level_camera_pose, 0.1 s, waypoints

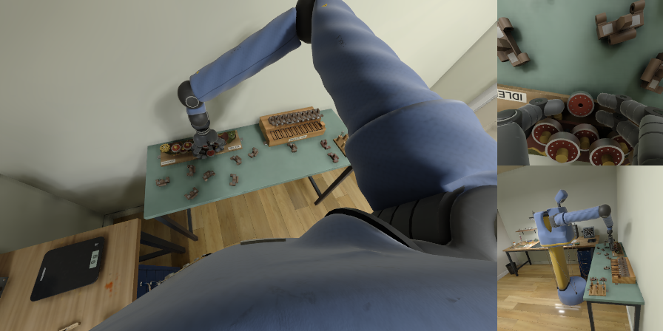R -201 705 533, -2 100 8, -93 1 -37, 51, tips 0 -37 161, 15 37 164, -15 37 164. Base. Head -16 57. Camera 1527, 0 84 54, 100 0 0
R450676383498600508407501463051t500500500i500500500m500500500 B500500500 E500500

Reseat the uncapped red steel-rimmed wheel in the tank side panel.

R449673383498600509408501461085t500478516i500520513m500519513 E502497
